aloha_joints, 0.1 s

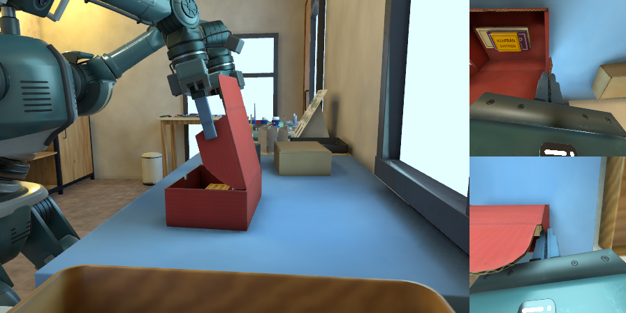R joints 126 27 -119 95 -72 70 48, 515 -113 183, 26 1 -97, 22 -97 5, 2. L joints 128 26 -123 95 -69 68 46, 516 118 182, 24 1 -97, 22 97 6, 2. Torso joints 346. Base. Camera 681 -736 250, -19 97 -17, 98 19 -1
[2.229, 0.448, -2.138, 1.657, -1.211, 1.191, 0.799, 0.02, 2.192, 0.465, -2.078, 1.665, -1.260, 1.215, 0.836, 0.02, 0.346, 0.000, 0.000, 0.000]

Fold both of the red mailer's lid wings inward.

[2.278, 0.437, -2.183, 1.766, -1.281, 1.099, 1.189, 0.00, 2.236, 0.456, -2.118, 1.769, -1.334, 1.136, 1.225, 0.00, 0.346, 0.000, 0.000, 0.000]
